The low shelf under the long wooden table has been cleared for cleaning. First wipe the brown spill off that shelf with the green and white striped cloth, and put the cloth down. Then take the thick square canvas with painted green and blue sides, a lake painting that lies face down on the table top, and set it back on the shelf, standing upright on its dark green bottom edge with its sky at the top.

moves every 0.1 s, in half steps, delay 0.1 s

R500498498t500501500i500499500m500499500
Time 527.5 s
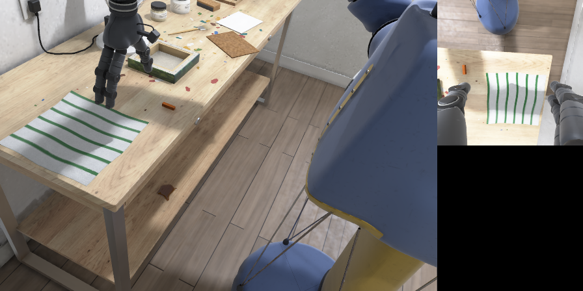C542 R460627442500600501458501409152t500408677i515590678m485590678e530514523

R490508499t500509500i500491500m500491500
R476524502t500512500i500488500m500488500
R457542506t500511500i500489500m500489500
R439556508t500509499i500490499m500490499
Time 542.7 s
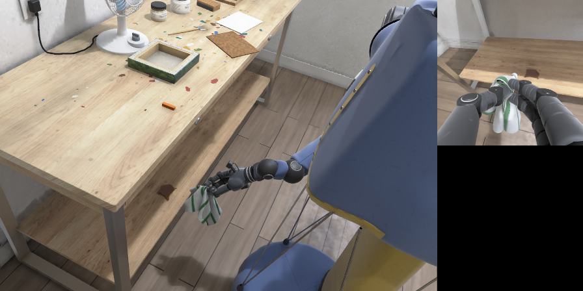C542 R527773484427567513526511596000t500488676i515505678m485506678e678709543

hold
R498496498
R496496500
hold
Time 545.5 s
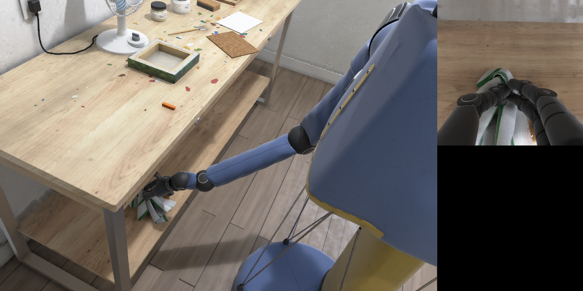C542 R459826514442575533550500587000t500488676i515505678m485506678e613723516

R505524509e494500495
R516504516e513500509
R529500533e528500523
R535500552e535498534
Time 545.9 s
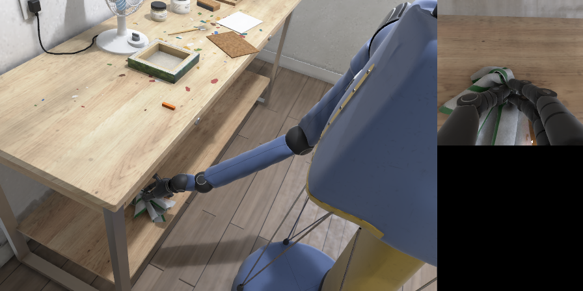C542 R460830517442575533550500587000t500488676i515505678m485506678e611723514

R539498570e540494542
R542498583e543492547
R543498591e545490551
R546498597e545488551
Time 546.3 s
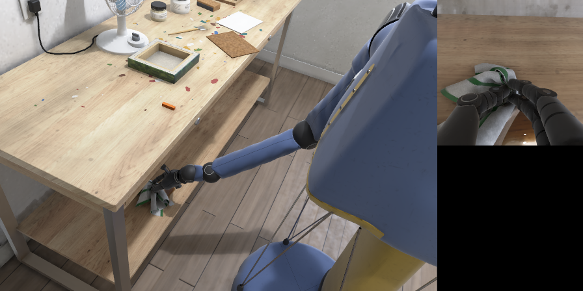C542 R468830533442575533550500587000t500488676i515505678m485506678e619722523

R545498591e541486546
R544498585e538486544
R541498573e536486538
R540498558e533488532
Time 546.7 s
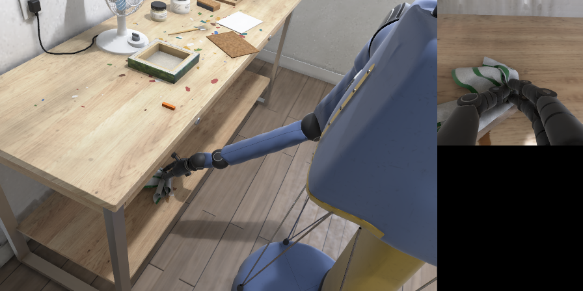C542 R478830552443575533550500587000t500488676i515505678m485506678e629719533

R534498538
R526496521
R514498497
R504498476
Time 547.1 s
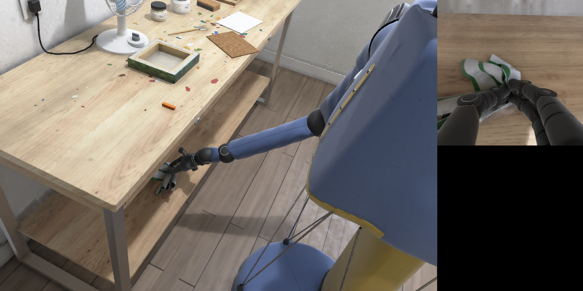C542 R484830560442575533550500587000t500488676i515505678m485506678e635717538

R495498453
R486498438e487510474
R474498423e475512469
R465498414e464516458
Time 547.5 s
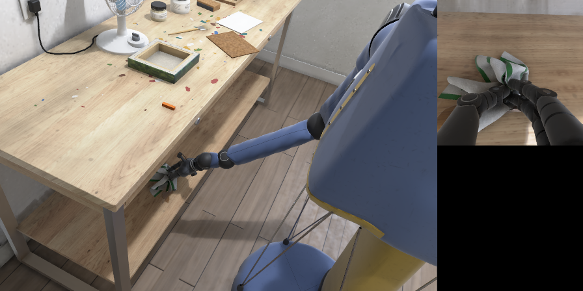C542 R483830549442575533550500587000t500488676i515505678m485506678e635719535

R459498407e459516452
R455496405e455514449
R456498403t500519491i500484492m500484492e453514447
R461498410t500518492i500485493m500485493e455512449
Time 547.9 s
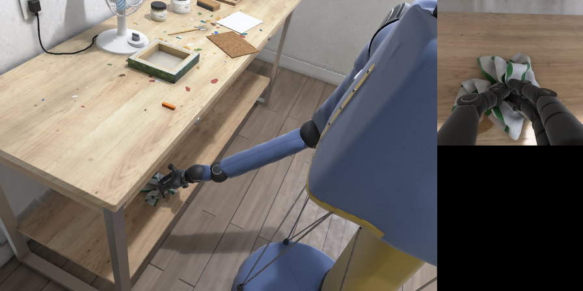C542 R474830529442575533550500587000t500488676i515505678m485506678e627722525

R472498421t500512495i500489495m500489495e464510456
R483498432t500510496i500491496m500491496e476508463
R493498451t500512495i500489495m500489495e487506473
R499498466t500514494i500488494m500487494e494504481
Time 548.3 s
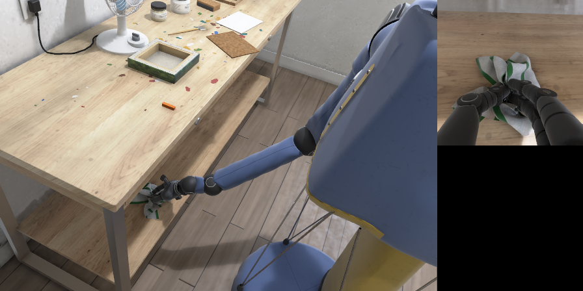C542 R468830514442575533550500587000t500488676i515505678m485506679e620724516

R502498482i500487494e497502492
Rt500516492i500486493m500485493
Rt500518492i500485493
Rt500519491i500484492m500484492
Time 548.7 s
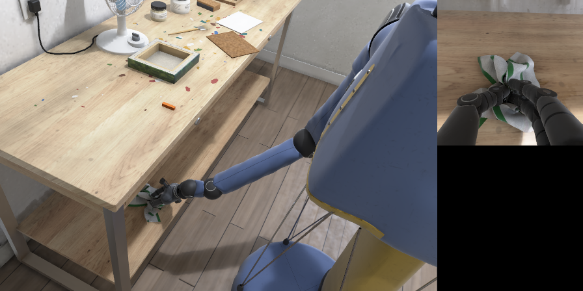C542 R468830509442575533550500587000t500488676i515505678m485506679e619725513

Rt500521490i500482491m500482491
R509498507
R520498516
R531498531t500518491i500484492m500484492
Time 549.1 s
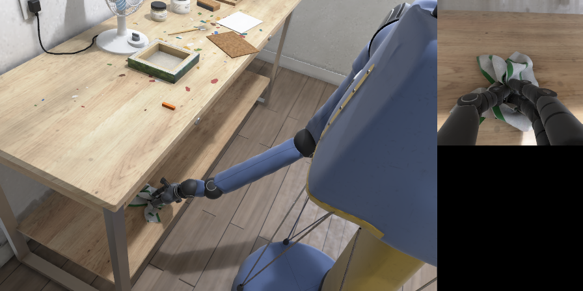C542 R470830510442575533550500587000t500489676i515505678m485506679e620725514

R537498548t500516492i500486493m500485493e539494534
R541498569t500514494i500488494m500487494e543490547
R542498583t500512495i500489495m500489495e545488551
R543498591t500510496i500490496m500490496e545486551
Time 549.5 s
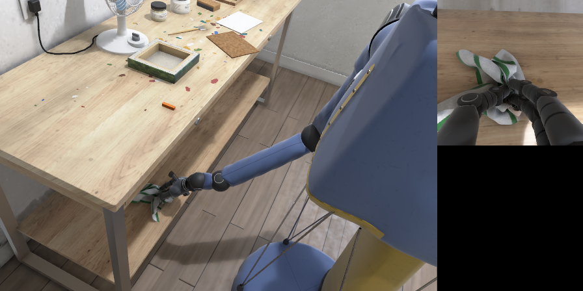C542 R478830522442575533550500587000t500488676i515506678m485506679e628724521

R547496595e547482553
R545498593t500513495i500488495m500488495e543482549
R543498589t500512495i500489495m500489495e539482546
R543498575t500510496i500491496m500491496e536482538
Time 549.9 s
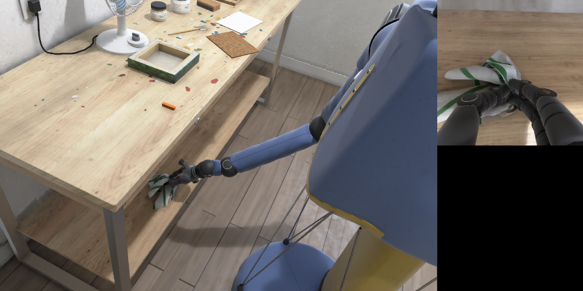C542 R487830542442575533550500587000t500488677i515505679m485506679e638720532

R538498556e533484530
R532496538t500511495i500490495m500490495e526490521
R524496521t500512495i500489495m500489495e519494514
R512498497t500510496i500491496m500491496
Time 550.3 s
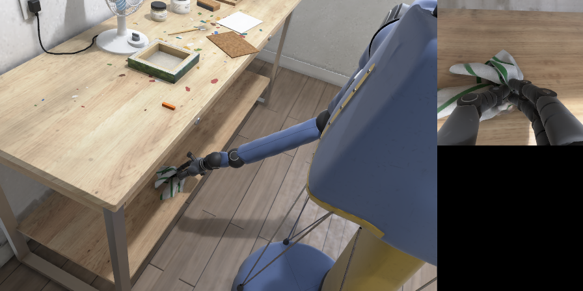C542 R495830554442575533550500587000t500488676i515505679m485506679e645717539

R504498476
R495498453
R486498438e487514473
R474498425t500511495i500490495m500490495e473516467
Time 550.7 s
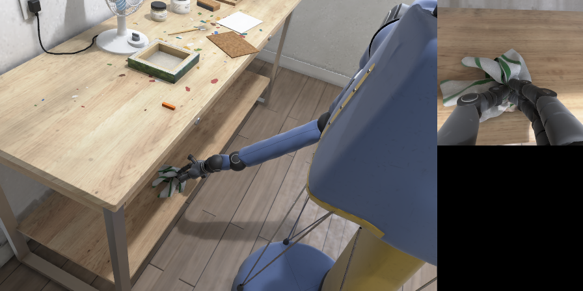C542 R495830547442575533549500587000t500488677i515505679m485506679e646718537

R464498416t500510496i500491496m500491496e464518458
R457498405t500511495i500490495m500490495e457520449
R456498403e453520447
R455498405t500513494i500488494m500488494e453518447
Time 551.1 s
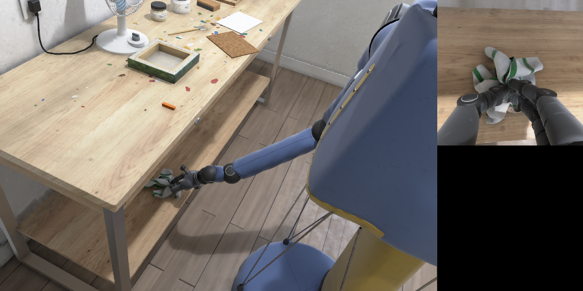C542 R488830529442575533550500587000t500488676i515505679m485506679e640722528

R459498413t500515493i500487494m500486494e455516449
R466498424t500513495i500489495m500488495e460512456
R473498435t500511496i500490496m500490496e466508462
R480498456t500512495i500489495m500489495e475504473
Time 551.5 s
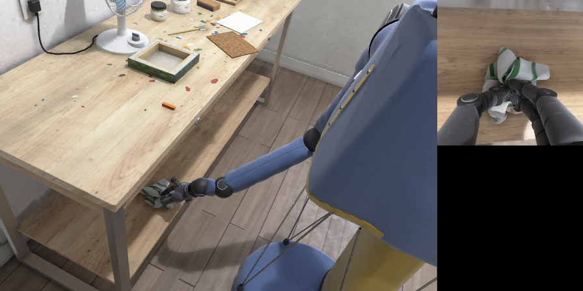C542 R479830511442575533550500587000t500488676i515506679m485506679e630725518

R489494471t500514493i500487494m500487494
R502472480t500516492i500485493m500485493
R514444485t500515493i500486494m500486494
R524420484t500510496i500491496m500490496e537494528
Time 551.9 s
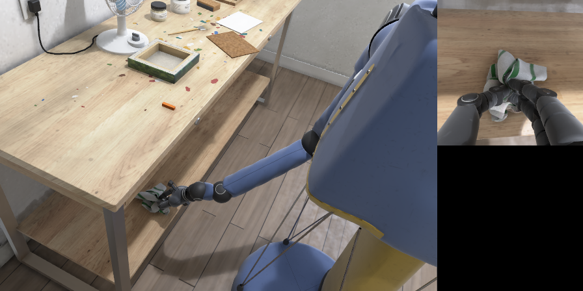C542 R478828505442575533550500587000t500489676i515506679m485506679e628726514

R532408481t500512495i500489495m500489495e542492537
R544408480502496502500t500514494i500487494m500487494e552490540
R556414480502494502500t500516492i500486493m500485493e560488540
R571424477502490504500t500518491i500484492m500484492e570482545
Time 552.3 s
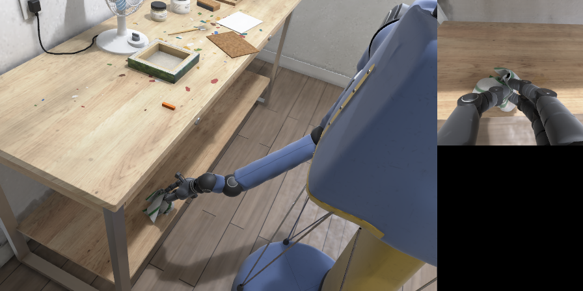C542 R485810501442575532548500587000t500488677i515506679m485506679e638724521

R581436476502488504500t500520490i500483491m500482491e577478548
R587444477504486504500t500521490i500482491e577476548
R591446477504486504500t500521489e581472549
R591448477501486506500e579468548
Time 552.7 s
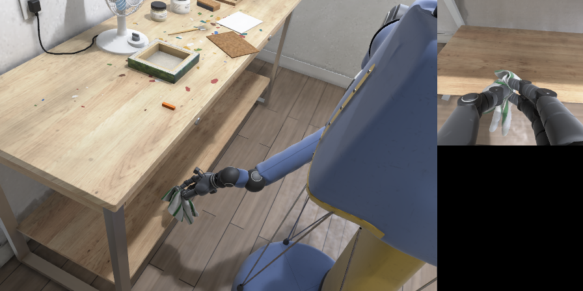C542 R504794496437573527539500592000t500489676i515505679m485506679e654720531

R589446477501486506500e580464546
R589450477502484504500m500482491e576462544
R580452480504486504500e568462539
R564462484502490504500e553468532
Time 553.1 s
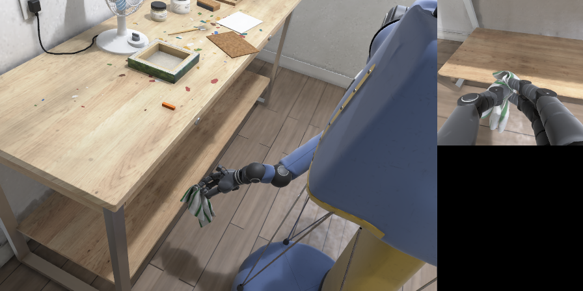C542 R523783491432570520529501596000t500489676i515505679m485506679e670712541

R548472487502492504500e538474522
R525484494
R508496497t500516492i500486493m500486493
Rt500514494i500488494m500488494
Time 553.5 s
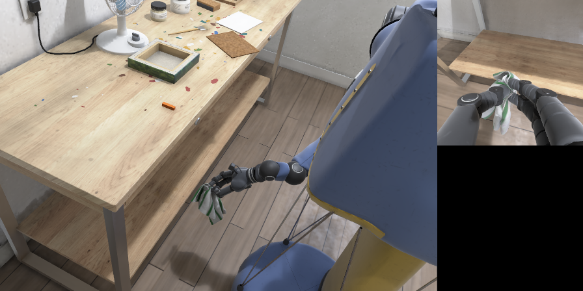C542 R531778489429569517524501597000t500489676i515505679m485506679e679707546

Rt500510496i500491496m500491496
hold
hold
hold
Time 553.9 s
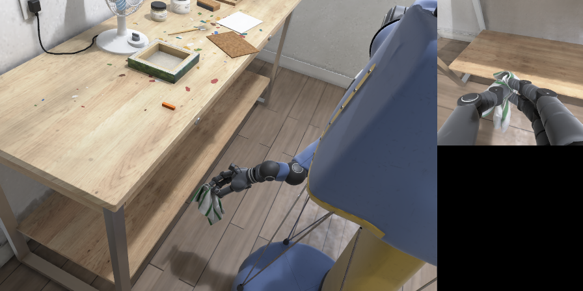C542 R531778489429569517524501597000t500488677i515506679m485506679e679707545

R502498498
hold
hold
hold
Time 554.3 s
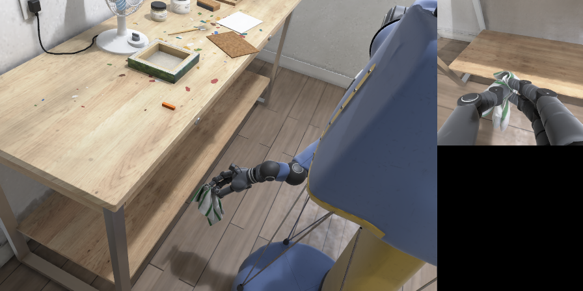C542 R532778489429569517524501597000t500488677i515506679m485506679e679707545

hold
hold
hold
hold
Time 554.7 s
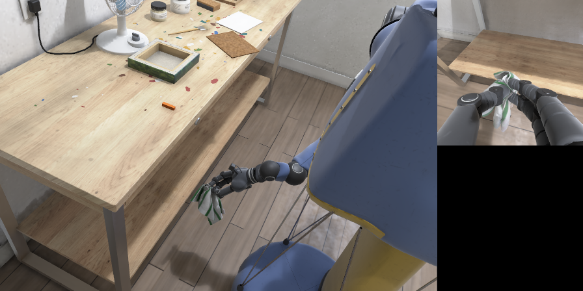C542 R532778489429569517524501597000t500488677i515506679m485506679e679707545

hold
hold
hold
hold
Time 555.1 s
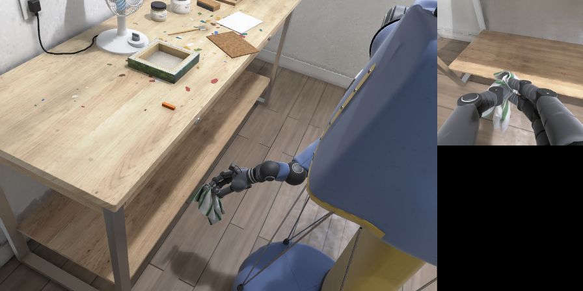C542 R532778489429569517524501597000t500488677i515506679m485506679e679707545

hold
hold
hold
hold
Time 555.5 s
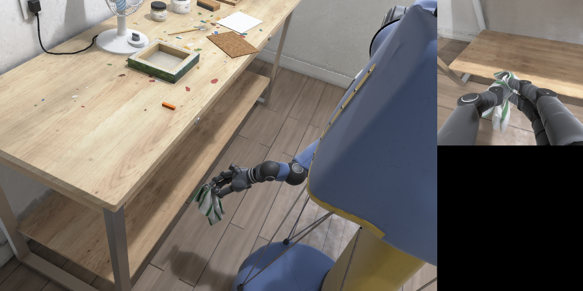C542 R532778489429569517524501597000t500488677i515506679m485506679e679707545

hold
hold
hold
hold
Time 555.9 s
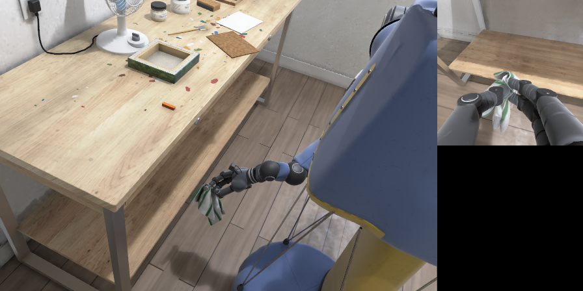C542 R532778489429569517524501597000t500488677i515506679m485506679e679707545

hold
hold
hold
R500494498
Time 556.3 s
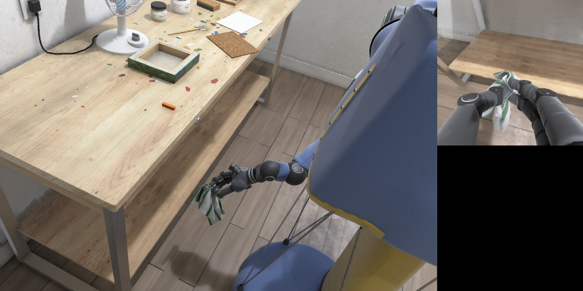C542 R532778489429569517524501597000t500488677i515506679m485506679e679707545

R500488498e502488504
R500480498e502478504
R500472500e502470504
R500464498e502464504
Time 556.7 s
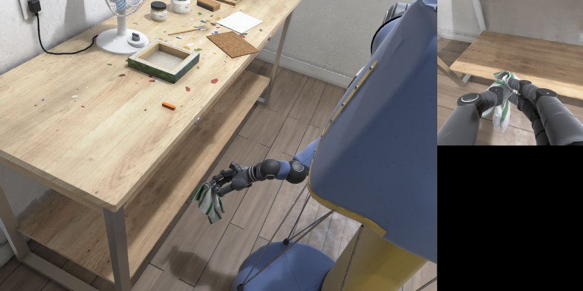C542 R532776489429569517524501597000t500488677i515506679m485506679e679705545

R502456498e502458504
R502452498e502456504
R500448498e504456504
R500448498e502456502
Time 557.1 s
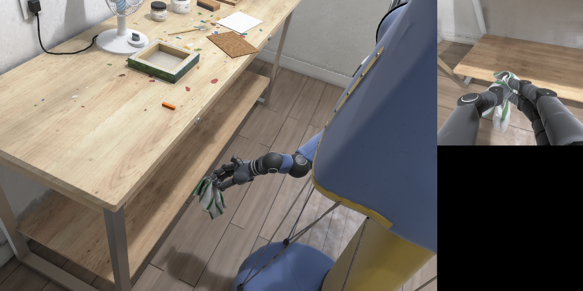C542 R532766489429569517524501597000t500488677i515506679m485506679e679697546

R500456500e502456502
R500460500e502456504
R500458498e502456504
R500454498e502456504
